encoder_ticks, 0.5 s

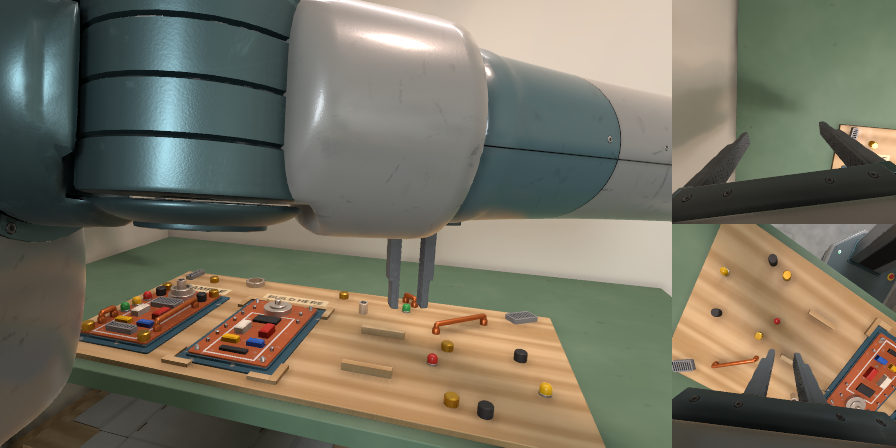R joints 80 65 -76 120 -92 96 -140, 507 -361 85, 0 0 -100, -24 97 0, 34. L joints 93 23 -89 46 -90 92 -152, 804 275 112, 0 0 -100, 8 -100 0, 128. Torso joints 664. Base. Camera -135 -332 328, 97 13 -20, 14 -99 3
2957,2785,1184,3411,1005,3141,458,34,3101,2312,1031,2576,1029,3100,319,128,664,0,0,2048

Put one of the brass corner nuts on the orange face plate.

2897,2860,1171,3373,962,3079,259,34,3101,2311,1030,2573,1029,3099,317,128,664,0,0,2048
